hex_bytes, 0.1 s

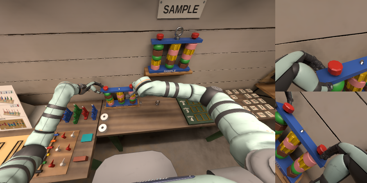R -14 436 391, -4 99 14, -26 -14 95, 68, tips 13 -2 105, 14 75 106, 3 81 105. L -237 453 424, 69 72 7, 10 0 -100, 31, tips 13 -17 104, 18 -61 105, 4 -62 105. Base. Head -6 46. Camera 633, 0 74 67, 100 0 0

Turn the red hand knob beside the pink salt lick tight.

87181A80780080080026B800800800809810800800800800806804801800800800CBF8008008007FB80C7FE800800800800800800800800
